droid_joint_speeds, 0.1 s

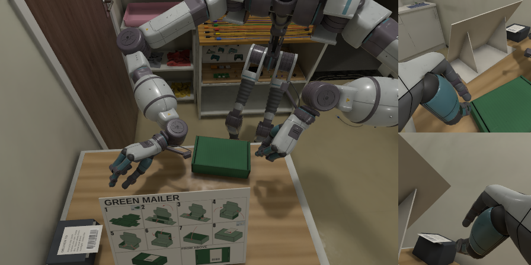R joints 92 47 -87 100 -29 -80 115, 906 -276 152, 83 -23 -50, 41 -34 84, 17, tips 21 32 153, 23 84 155, 8 55 93. L joints 98 61 -78 134 44 -65 94, 621 103 164, 4 -42 -91, -99 -10 0, 0, tips 20 -42 151, 28 -64 155, 9 -56 78. Torso joints 427. Base. Camera 1091 73 818, -56 -24 -79, -40 91 1

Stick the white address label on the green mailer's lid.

[-0.02, -0.37, 0.00, -0.73, -0.07, 0.31, 0.19, 0.86, 0.000, 0.000, 0.000, 0.000, 0.000, 0.000, 0.000, 0.000, 0.000, -0.03, 0.00, -0.01, -0.01, -0.02, 0.02, 0.01, 1.00, 0.022, -0.118, -0.024, 0.023, 0.112, -0.044, 0.000, 0.001, 0.012, 0.011, 0.000, 0.000, 0.00]
